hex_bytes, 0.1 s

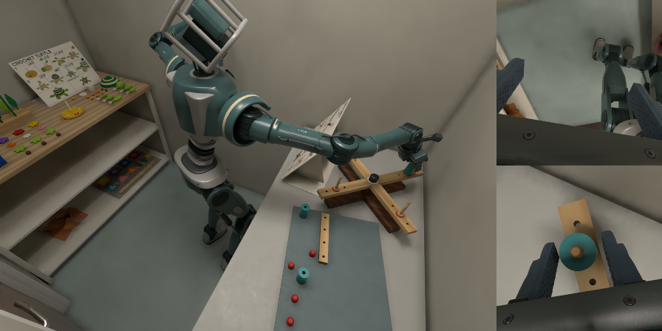R 679 713 710, 52 85 11, 19 1 -98, 47. L -177 514 1283, 0 100 1, 60 1 -80, 110. Base. Camera 865, 0 71 70, 100 0 0

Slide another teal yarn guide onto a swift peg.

85480376D80080080092D800800800800800800000800800800
